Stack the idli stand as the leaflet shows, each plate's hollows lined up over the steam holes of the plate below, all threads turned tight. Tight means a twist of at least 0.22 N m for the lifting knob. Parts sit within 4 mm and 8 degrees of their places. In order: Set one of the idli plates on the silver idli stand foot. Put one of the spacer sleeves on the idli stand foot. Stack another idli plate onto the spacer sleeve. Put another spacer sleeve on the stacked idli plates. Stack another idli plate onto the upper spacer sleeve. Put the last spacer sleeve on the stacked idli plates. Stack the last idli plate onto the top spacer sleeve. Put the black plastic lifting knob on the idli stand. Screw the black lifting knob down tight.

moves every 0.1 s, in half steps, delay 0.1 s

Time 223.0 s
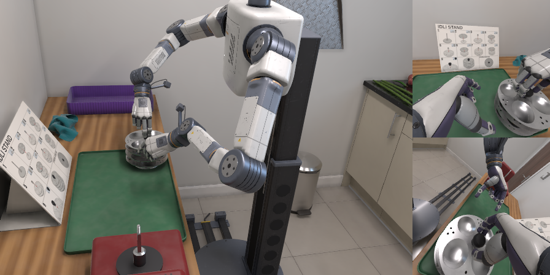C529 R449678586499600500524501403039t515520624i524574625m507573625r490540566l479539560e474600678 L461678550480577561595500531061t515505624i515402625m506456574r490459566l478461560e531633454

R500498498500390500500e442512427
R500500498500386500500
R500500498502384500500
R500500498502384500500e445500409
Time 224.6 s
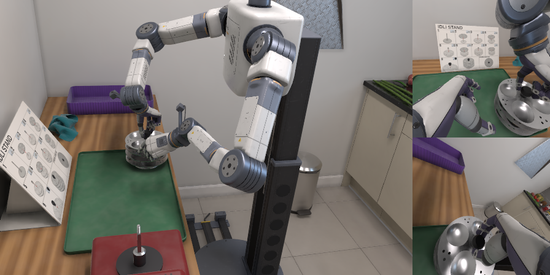C529 R449678586500600500545500589030t515521625i524566626m507565626r490540566l479539560e448596633 L461678550480577561595500531061t515505624i515402625m506456574r490459566l478461560e531633454

R498504498500570500500t502518496i499494498m499494497r500500497l500500497
R498502500500594500500i499493498m500493497l501500497e514512543
R500502502498608500500i499492498m500492497r500500497l501501497
R500502502498614502500i498491497r500500497
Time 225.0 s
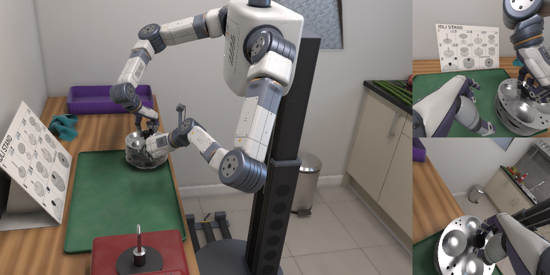C529 R449679586500600500584500554027t514524624i524566625m506566625r490540563l479539557e449598638 L461678550480577561595500531061t515505624i515402625m506456574r490459566l478461560e531633454

R500502502500616500500t503516496l500500498
R500502502500616500500r500500497l500500498
R500502502498616500500
R499502504498614502500i499492498r500501497l500501498
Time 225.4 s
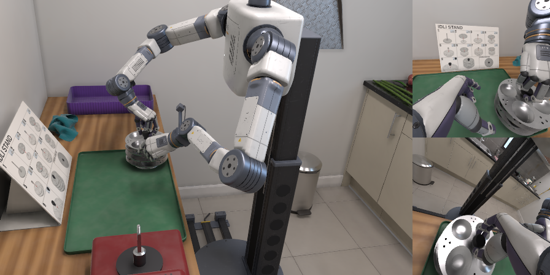C529 R449679585500600501594501465027t514524624i523566625m506565625r490540560l479540554e459602657 L461678550480577561595500531061t515505624i515402625m506456574r490459566l478461560e531633454

R499502504500614500500e555492589
R499502504500614500500
R502502502498610502500r499501498l500501498
R501502504498596502500
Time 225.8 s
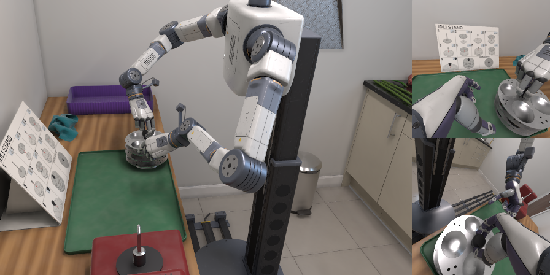C529 R449679586500600501547501412027t514525624i524566625m506566625r491541558l479540553e467601670 L461678550480577561595500531061t515505624i515402625m506456574r490459566l478461560e531633454

R501502504500584502500
R502502500500580500500e539504534
R504502501498578500500r500502499e552532528
R504502501498576500500e565556522
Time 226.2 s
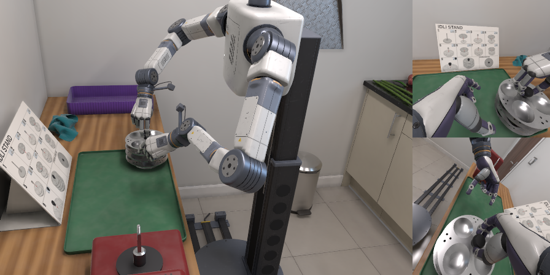C529 R449679586500600501488501401027t514524624i524566625m506566625r490542556l478541551e476599680 L461678550480577561595500531061t515505624i515402625m506456574r490459566l478461560e531633454

R504502501500578502500e569568510
R504502499502586502500
R504502499500592502500
R502502498500600502500
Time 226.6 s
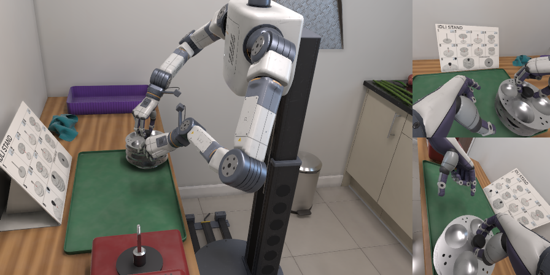C529 R449679586500600500429500429027t514524624i524566625m506566625r490543556l478541551e491615681 L461678550480577561595500531061t515505624i515402625m506456574r490459566l478461560e531633454

R502502498500606502500t503513497i499493498m500494498
R502498498500588502500t501505499i500497499m500498499
R502496498500560502500t500499500i500501500m500501500
R500496498502530500500t500497500i500503500m500503500
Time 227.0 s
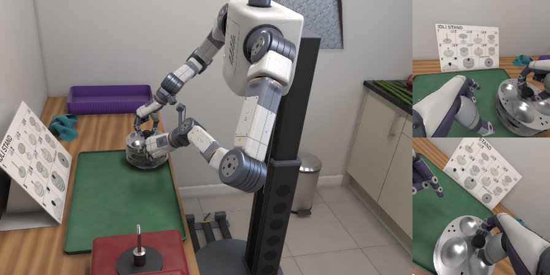C529 R449679586500600500402500478028t513524624i524567625m506567625r490543556l478541551e498628673 L461678550480577561595500531061t515505624i515402625m506456574r490459566l478461560e531633454

Rt501495500i500505500m500504500
R500496500t501496500
Rt501498500i500504500m500504500r500499501l500499501
Rm500503500r500499502l501498503
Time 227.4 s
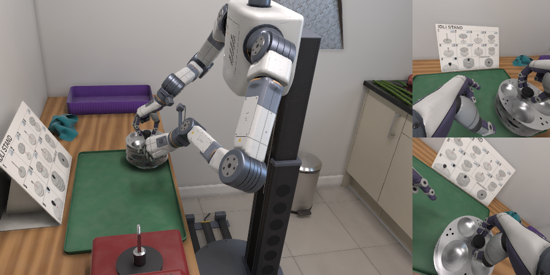C529 R449678586500600500401500487037t514519624i524572625m506571625r490543556l478541551e499632669 L461678550480577561595500531061t515505624i515402625m506456574r490459566l478461560e531633454

Rr500498506l500498505
R500500500500492500500i500501500r500499504
R500500500500478500500m500501500r500497504
R500500502500454500500r500499505l500501503e482454542
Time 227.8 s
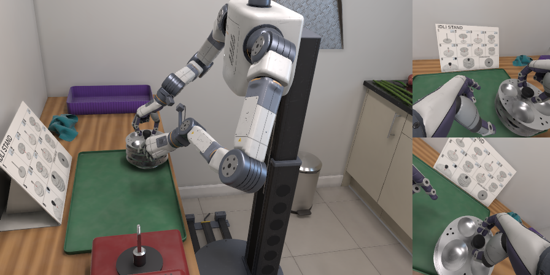C529 R449678586500600500402500483039t514519624i524573625m506573625r490541561l478539555e499632670 L461678550480577561595500531061t515505624i515402625m506456574r490459566l478461560e531633454

R500502502500420500500t501500500
R500502502500400500500
R500500502498398498500r500500502l501500501
R500498500498404498500r500500501
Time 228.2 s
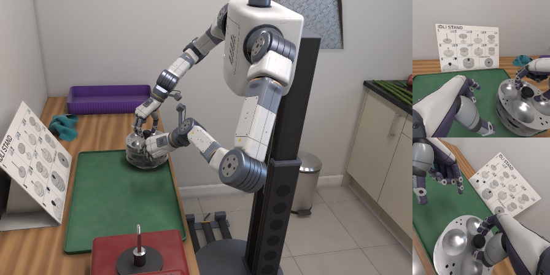C529 R450679586499600501427500432040t515519624i524574625m506574625r490540565l478540558e494619680 L461678550480577561595500531061t515505624i515402625m506456574r490459566l478461560e531633454

R500498500498412500500
R500500500498416500500l500499501e436432494
R498500500500418500500e428434483
R494498501500420500500
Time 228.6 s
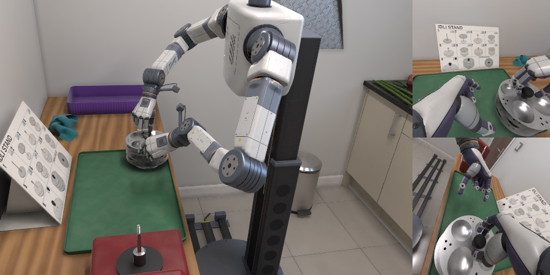C529 R450678586499600501481501402040t515519624i524574625m506574625r490540566l479539559e483605682 L461678550480577561595500531061t515505624i515402625m506456574r490459566l478461560e531633454

R498500500500420498500
R502498500498416498500
R502498498500404498500
R500500498500392500500
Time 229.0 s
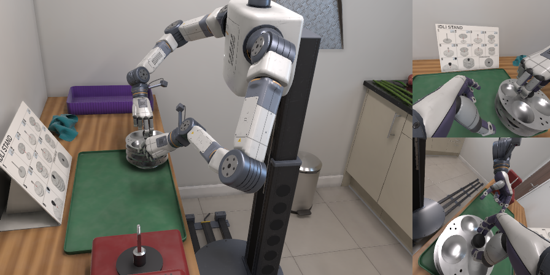C529 R450678586499600500539501408040t515519624i524574625m506574625r490540566l478539559e472600676 L461678550480577561595500531061t515505624i515402625m506456574r490459566l478461560e531633454

R498500498500386500500e439508418
R498500500500384498500
R498500500502386498500
R500500500502384500500e453496410
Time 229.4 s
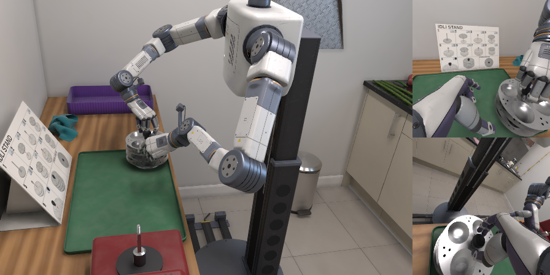C529 R449678586500600499594500465040t515519624i524574625m506574625r490540566l478539559e461602661 L461678550480577561595500531061t515505624i515402625m506456574r490459566l478461560e531633454

R500500500502384502500
R500500500502384502500
R500502500504384501500e472486429
R500502500504388501500t500504500i500496500m500495500
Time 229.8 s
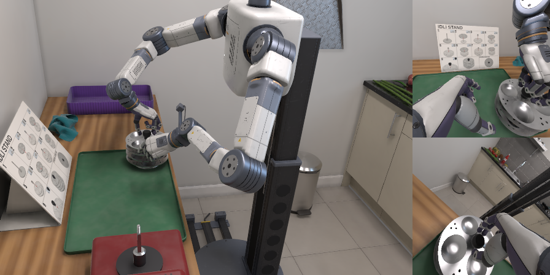C529 R450678586500600499589500545040t515519624i524574625m506574625r490540566l478539559e453602644 L461678550480577561595500531061t515505624i515402625m506456574r490459566l478461560e531633454

R498500500502402502500
R500500500500424502500i500496500m500495500e483472467
R500500502500458500500t500503500i500496500m500495500
Rt500503500i500496500m500495500e490480484
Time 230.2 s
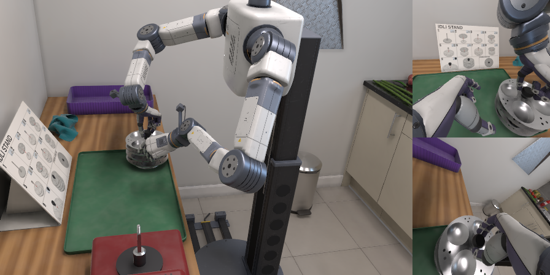C529 R450678586499600500545501589032t515523624i524570625m506569625r490540566l478539559e448597635 L461678550480577561595500531061t515505624i515402625m506456574r490459566l478461560e531633454

R500504500i500496500m500500499
R498506500500512500500t500499500i500496500
R498506500500538500500t500504500i499498500m500496499
R500504500500566500500t501511498i499496499m500492499r500500497l501501498
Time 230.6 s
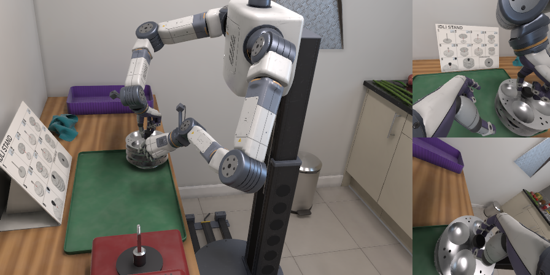C529 R449679586500600500553500585030t515523624i524567626m506568625r490540566l478539559e448596634 L461678550480577561595500531061t515505624i515402625m506456574r490459566l478461560e531633454

R500502500500592502500t501517496i498493498m500490498
R500502498500608500500r500500497l501501497e518514553
R500502498498614500500t501517496i499491498m499489497r500500497l501500498
R500502500498614500500r500500497l500500498
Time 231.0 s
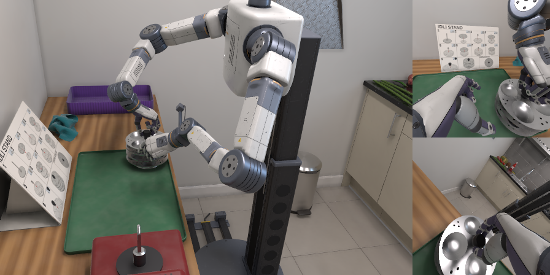C529 R449679586500600500596500528026t515525624i524566625m506567625r490540563l479540556e452599644 L461678550480577561595500531061t515505624i515402625m506456574r490459566l478461560e531633454

R500502500498614502500r500500497l500500498
R498502500500616502500r500500497l500500498
R498502500500616500500
R498502502498614500500m500490496r500501497l500501498
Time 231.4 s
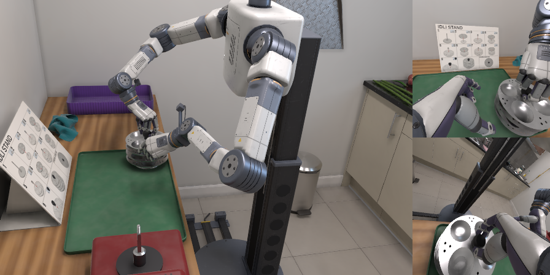C529 R450679586500600501591501458026t515525624i524565625m506566626r490540560l479540554e458601657 L461678550480577561595500531061t515505624i515402625m506456574r490459566l478461560e531633454

R498502502498614502500e558488586
R498502502500610502500
R498502502500600502500r500501499l500501498
R500504502500586502500
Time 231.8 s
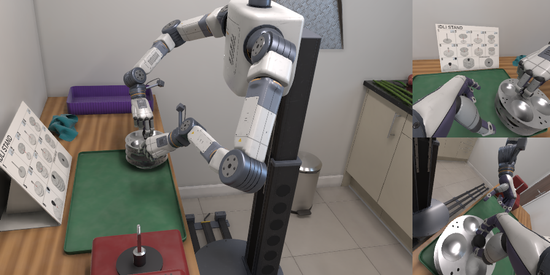C529 R449679586500600501533501406026t515525624i524565625m506566625r490541557l478541552e469600673 L461678550480577561595500531061t515505624i515402625m506456574r490459566l478461560e531633454

R502504502500578502500e541504535
R502502500500576502500r499501499e552530530
R502502500500576502500e565556522
R502504502500578502500e571568513
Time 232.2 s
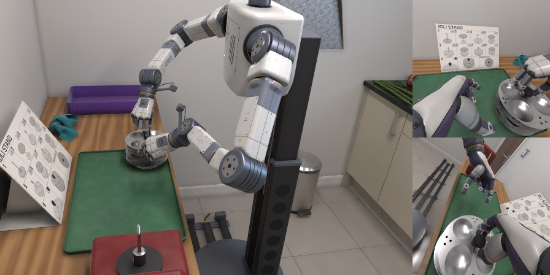C529 R449679586500600501477501403026t514525624i524565625m506566625r490542556l478542551e478601681 L461678550480577561595500531061t515505624i515402625m506456574r490459566l478461560e531633454

R502504502500586502500
R502504502500590502500
R502502500500600502500
R502502500502608500500t503514497i499494498m500491497r500501500
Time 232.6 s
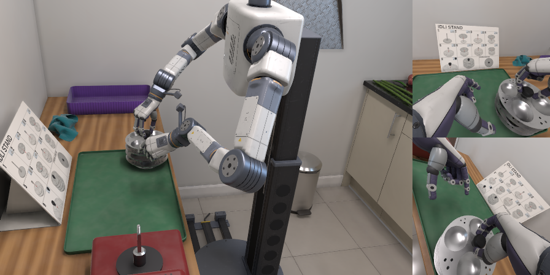C529 R449679586500600499419500441026t513525624i524565625m506567625r490542556l478542551e494619680 L461678550480577561595500531061t515505624i515402625m506456574r490459566l478461560e531632454

R502500502502590500500t501506499i499497499m500496499
R502496502502562502500t500499500i500501500m500501500r500499500
R502496500502532502500t500497500i500503500m500503500r500499500
Rt500495500i500504500m500504500
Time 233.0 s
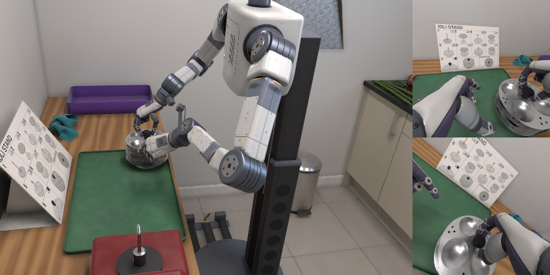C529 R449679586500600500401499486030t514524624i524567626m506569626r490542556l478542551e499632670 L461678550480577561595500531061t515505624i515402625m506456574r490459566l478461560e531633454

Rt501494500i500508500m500506500r500500503l500499503
R500500500500500500500t501497500m500505500r500499504
R500500500i499504500m500503500l501498506
R500500500500492500500r500499506l500499504
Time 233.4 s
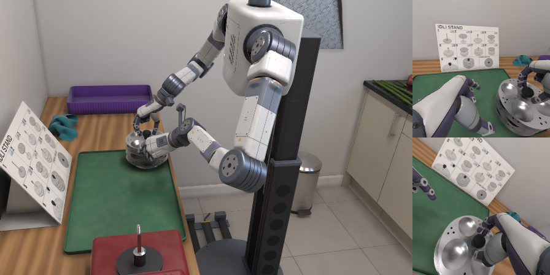C529 R449679586499600500401499487040t514519624i524574626m506574626r490541559l478541553e499632670 L461678550480577561595500531061t515505624i515402625m506456574r490459566l478461560e531633454

R500500500500478500500l500500503
R500500502500452500500i500499500r500500504l500500502e478454539
R500500502500420498500r500500502
R500500502500400498500r500500502
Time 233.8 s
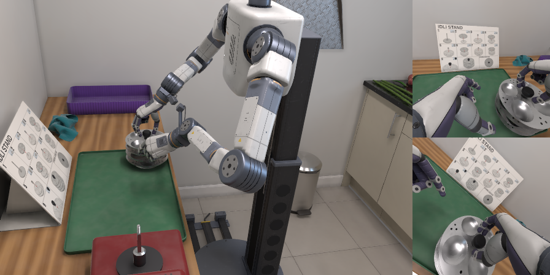C529 R450679586500600501411500455040t515519624i524574626m506574626r490540565l478540558e495623677 L461678550480577561595500531061t515505624i515402625m506456574r490459566l478461560e531633454

R500500502500398500500l501500501
R500500500500404500500
R498498500498412500500
R498498500498418500500l500499501e436432494
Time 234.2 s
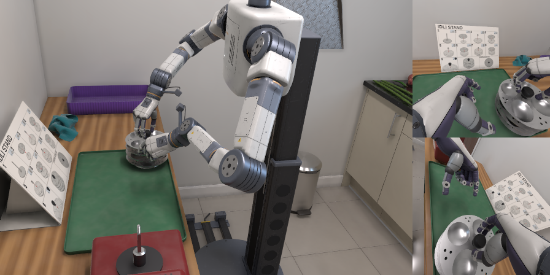C529 R450679586500600501460501408040t515519624i524574626m506574626r490540566l479540559e486608683 L461678550480577561595500531061t515505624i515402625m506456574r490459566l478461560e531633454

R498498502498420500500e430432483
R495500503500420500500
R496500499500420498500
R500500498500416498500
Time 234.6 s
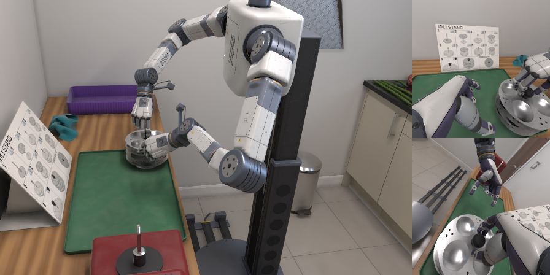C529 R449679587499600501516501401040t515519624i524574626m506574626r490540566l478539560e474600678 L461678550480577561595500531061t515505624i515402625m506456574r490459566l478461560e531633454

R500498498500404498500
R502498498500392500500
R498498498500386500500e441508420
R500500500500386498500
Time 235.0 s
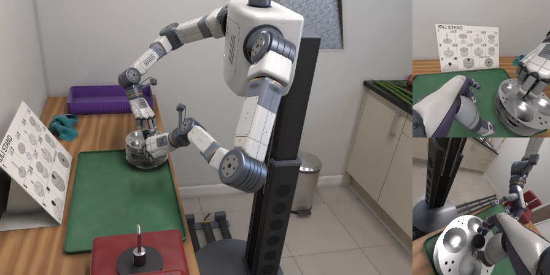C529 R449678586499600500571501429040t515519624i524574626m506574626r490540566l478539560e467602670 L461678550480577561595500531061t515505624i515402625m506456574r490459566l478461560e531633454

R498500500502384498500
R500502500502384500500e451496410
R500500500502384502500
R500500500502384502500
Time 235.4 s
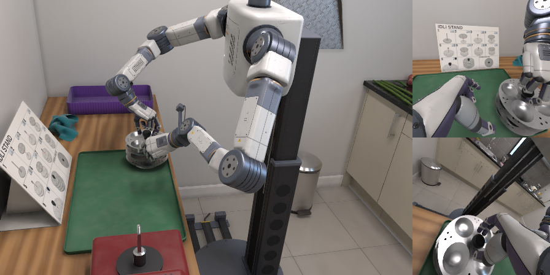C529 R449679586500600499600500505040t515519624i524574626m506574626r490540566l478539560e456603652 L461678550480577561595500531061t515505624i515402625m506456574r490459566l478461560e531633454

R500500500502384500500e472486429
R500502500502386500500t500505500i500495500m500494500
R498500500502400502500
R500500500502422502500t500505500i500494500m500494500e483474463
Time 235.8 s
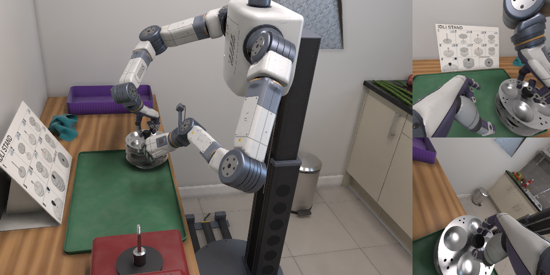C529 R449679586500600499565500576036t515521624i524571626m506572626r490540566l478539560e450600638 L461678550480577561595500531061t515505624i515402625m506456574r490459566l478461560e531633454

R500500500502456500500t500504500i500494500m500494499e484470471
Rt500499500i500497500m500494500
R498504500t500501500m500499500
R498506500500508500500t501508498i499495498m500497498r500500499l501500499
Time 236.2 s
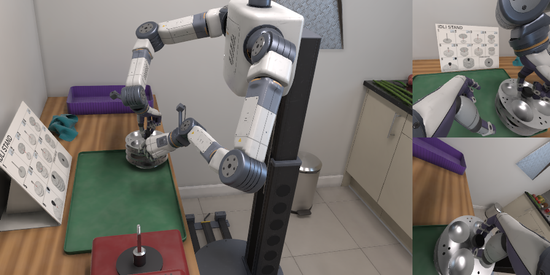C529 R450678586500600500542500591029t515523625i524568626m506566626r490540566l478539560e447595633 L461678550480577561595500531061t515505624i515402625m506456574r490459566l478461560e531633454

R498506500500534502500t501515497i499493498m500495497r500500497l501500497
R498504500500564502500t502518495i499491497m500492496e507510521
R500504500498592500500i499491498r500500497
R500504500498608500500r500500497l501501497
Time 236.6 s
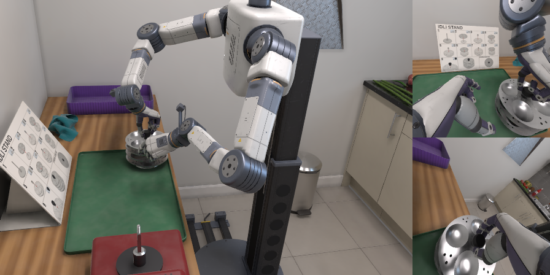C529 R449679586499600500574500567026t514526624i524567625m506566625r490540563l479539557e449597637 L461678550480577561595500531061t515505624i515402625m506456574r490459566l478461560e531633454

R500502500498616500500m500492498
R500502500500616500500r500500497
R500502502498616500500r500500497l500500498
R500504502498614500500
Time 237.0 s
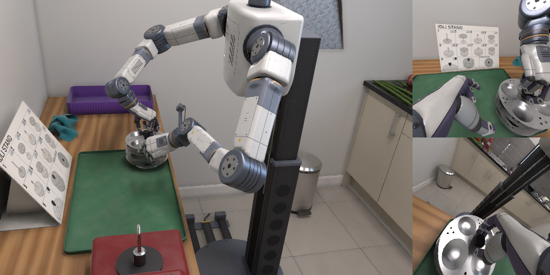C529 R449679586499600501600500501026t514525624i524567625m506566625r490540561l479540554e453601648 L461678550480577561595500531061t515505624i515402625m506456574r490459566l478461560e531633454

R500504502498616500500e549498590
R500504502500618500500t503517496r500501498l500501498
R502504502500618502500
R502504502500612502500
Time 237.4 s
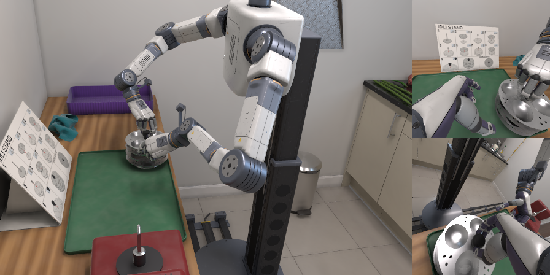C529 R449679586500600501568501427026t514525624i524567625m507566625r490540558l479540552e463601665 L461678550480577561595500531061t515505624i515402625m506456574r490459566l478461560e531633454

R502504502498598500500r500501499l500501499e546482559
R502504502498586500500
R502504500500580500500e539502536
R504504501500578500500t504517496r499501499e552530532
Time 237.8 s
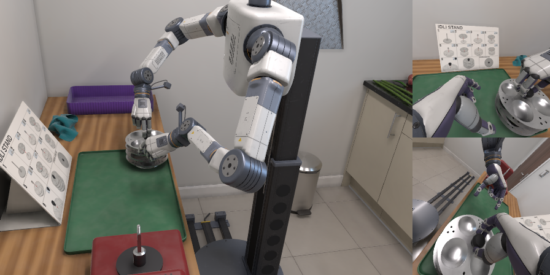C529 R449679586500600501501501400026t514525624i524567625m506566625r490541557l478541551e475598679 L461678550480577561595500531061t515505624i515402625m506456574r490459566l478461560e531633454

R504504501498578502500e565552526
R504504501500578502500e571566515
R504504501500582500500
R502504500500588500500
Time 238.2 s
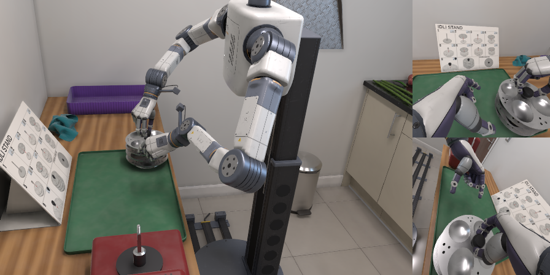C529 R449679586500600500454500411026t514525624i524567625m506566625r490542556l478541551e485607683 L461678550480577561595500531061t515505624i515402625m506456574r490459566l478461560e531633454

R502504498500596502500
R502504498500606502500
R502502498500598502500t502509498i499496499m500496499
R502498498500572500500t499500500i500500501m500499500
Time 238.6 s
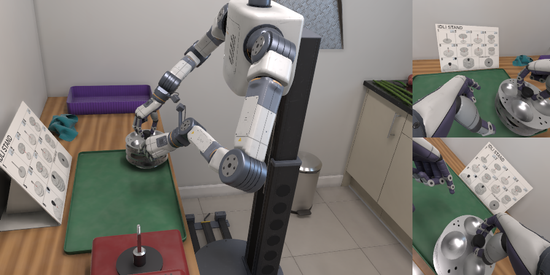C529 R449679586500600500408500461026t514525624i524567625m506566625r490542556l478541551e495622678 L461678550480577561595500531061t515505624i515402625m506456574r490459566l478461560e531633454

R502498498500542500500t500498500i500502500m500502500
Rt500496500i500504500m500504500
Rt502495500i500507499m500507499r500499502l500499501
Rt502495500m500507500l501497503
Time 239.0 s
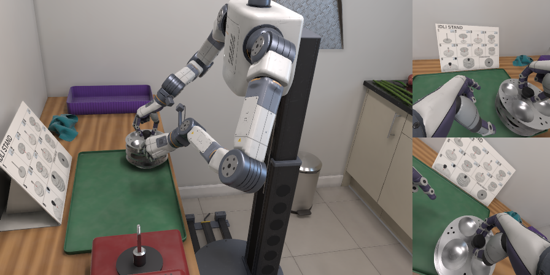C529 R449679586500600499401500486033t513522624i524570626m506569626r490542556l478541551e499631670 L461678550480577561595500531061t515505624i515402625m506456574r490459566l478461560e531633454

Rt501498500i500503500m500504500r500499506l501498505
R498498500502492500500m500501500
R500500500502478500500t500501500m500499500l500500503
R500500500500450500500r500500502l500501503
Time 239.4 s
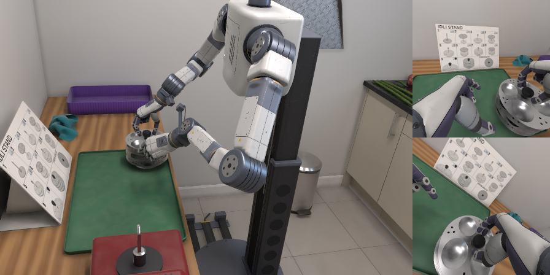C529 R449679586499600501402499479040t515519624i524574626m507574625r490541562l479539556e498630672 L461678550480577561595500531061t515505624i515402625m506456574r490459566l478461560e531633454

R502502500500416498500r500500502l500500504
R500500502500398498500r500500502l500500502
R500500502500398500500r500500502l500500501e449410541
R498498500498406500500r500500502l501500501
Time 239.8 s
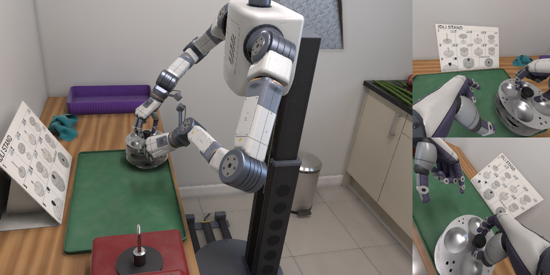C529 R450679586500600501428501430040t515519624i524574626m506574625r490541564l478539559e494619680 L461678550480577561595500531061t515505624i515402625m506456574r490459566l478461560e531633454

R498498500498414498500
R498498500498418498500e436436492
R498498500498420500500e432440482
R496500501500424500500
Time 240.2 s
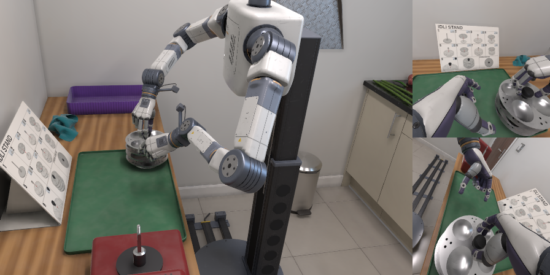C529 R450679586499600501489501401040t515519624i524574626m506574625r490541566l479539560e478601681 L461678550480577561595500531061t515505624i515402625m506456574r490459566l478461560e531633454

R498500500500424498500
R500500498498418498500
R500498498498406500500
R500498498500394500500e446510431
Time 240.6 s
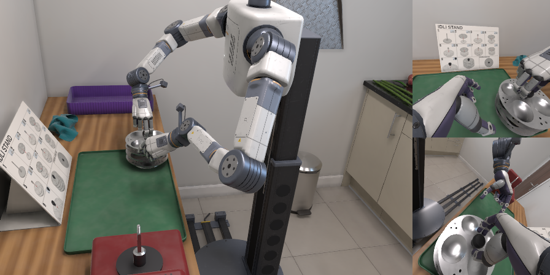C529 R449679586499600500547500412040t515519624i524574626m506574625r490541566l479539560e470601673 L461678550480577561595500531061t515505624i515402625m506456574r490459566l478461560e531633454

R500498498500386500500
R498500500502384500500
R500502500502384500500e447502409
R500500500502384500500
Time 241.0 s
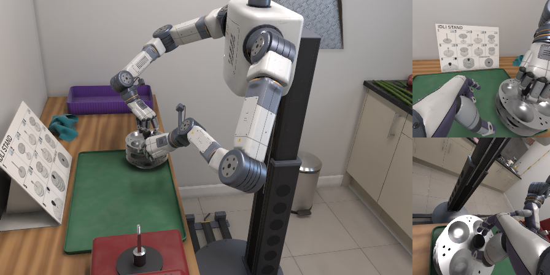C529 R449679586499600499593501464040t515519624i524574626m506574625r490541566l479539560e461603661 L461678550480577561595500531061t515505624i515402625m506456574r490459566l478461560e531633454

R500500500502384500500
R500500500502384500500e465490420
R498500500504384501500
R498502502502388502500t500505500i500494500m500495500
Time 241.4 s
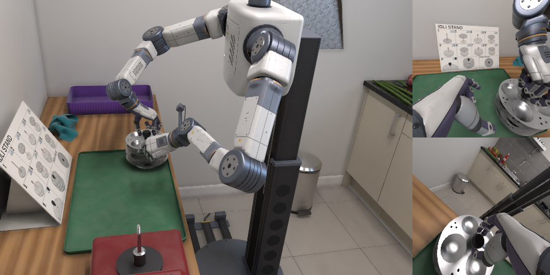C529 R450679586500600499590500544040t515519624i524574626m506574625r490541566l479539560e453601644 L461678550480577561595500531061t515505624i515402625m506456574r490459566l478461560e531633454

R500502500502400502500e482482455
R500500500502422502500i500494500m500495500
R500500500502456500500t500504500i500494500m500495500e489482478
R500502500500484500500t500499500i500499500m500498500
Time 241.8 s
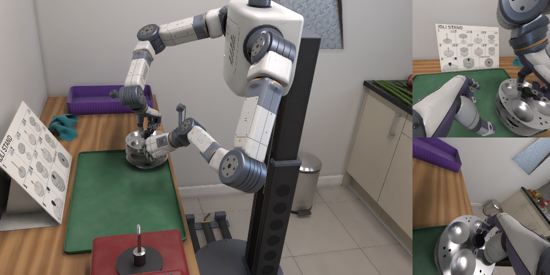C529 R450679586500600500543500590030t515524624i524568626m506568625r490541566l479539560e448597634 L461678550480577561595500531061t515505624i515402625m506456574r490459566l478461560e531633454

R498504500t500506499i499496499m500498499r500500499l500500499e495486493
R498506500500508500500t501512497i499493498m500495498r500500497l500500497e497490495
R498504500500534500500t501518495i499491497m500493497e501500504
R500504500500564500500t502516496r500500497
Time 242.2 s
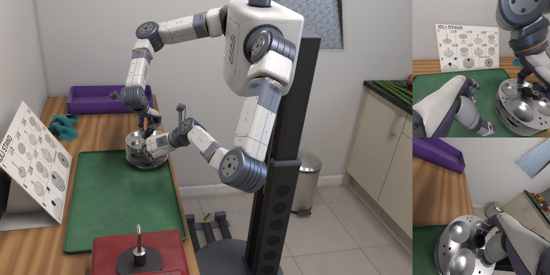C529 R449679586500600500551500586027t514525624i524567625m507568625r490541564l479539558e448595633 L461678550480577561595500531061t515505624i515402625m506456574r490459566l478461560e531633454

R500504500500592500500t502516496i498491497m499492497r500500497l501501497
R500504500498608500500t503516496i498491498
R500502500498614500500r500500497
R502502500500616500500r500501497l500500498
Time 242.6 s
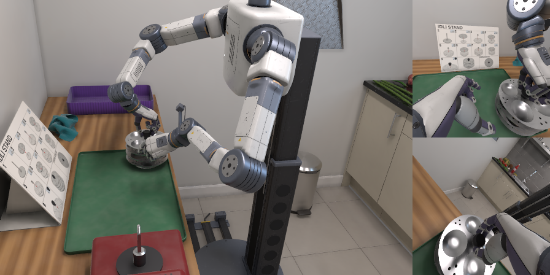C529 R449679586499600500591501541027t514526624i524567625m506567625r490541561l479540555e450599640 L461678550480577561595500531061t515505624i515402625m506456574r490459566l478461560e531633454

R502504500500616500500
R502504500498616500500m500493498r500501497l500500498e543504589
R502502500498616500500
R502504500498616500500
